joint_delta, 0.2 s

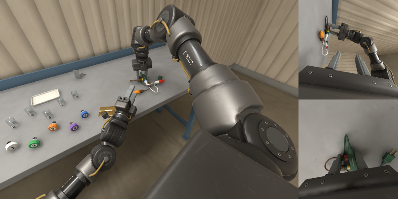R joints -67 147 16 55 -38 41 -27, 648 -567 19, 13 -6 -99, -49 -87 -1, 39. L joints 47 -17 -82 75 21 -10 -51, 487 -358 107, 44 -87 22, -10 20 97, 45. Torso joints 634. Camera 108 -61 487, 51 -54 -67, -73 -69 0

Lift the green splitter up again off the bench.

R527499496524489496501490 L500501500502501499499500
